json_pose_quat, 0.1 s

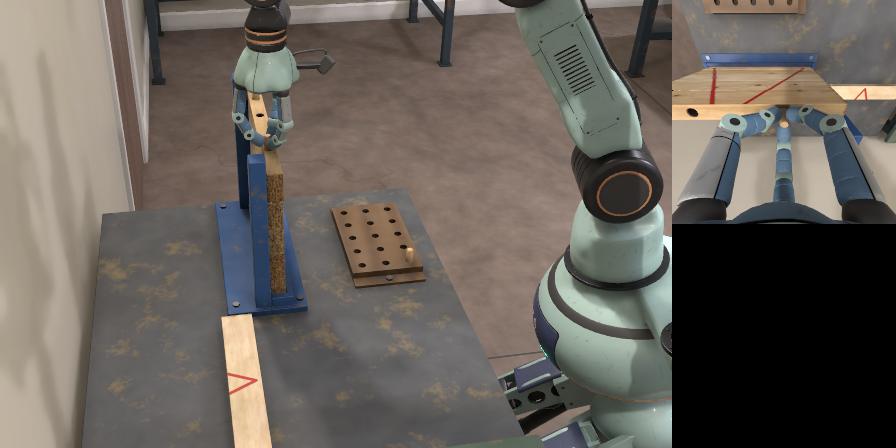R 502 -32 273, 1 0 -100, 35 94 1, 8, tips 0 -11 146, 10 6 146, -11 6 146. Base. Camera 422 1109 876, -2 -83 -56, -100 2 1
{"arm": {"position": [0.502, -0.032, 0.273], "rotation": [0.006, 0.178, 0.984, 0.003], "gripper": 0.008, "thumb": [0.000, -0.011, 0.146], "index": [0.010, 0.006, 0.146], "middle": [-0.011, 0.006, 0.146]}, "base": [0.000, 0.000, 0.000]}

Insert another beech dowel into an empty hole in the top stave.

{"arm": {"position": [0.502, -0.032, 0.267], "gripper": 0.000, "thumb": [0.000, -0.006, 0.144], "index": [0.004, 0.003, 0.143], "middle": [-0.005, 0.003, 0.143]}}
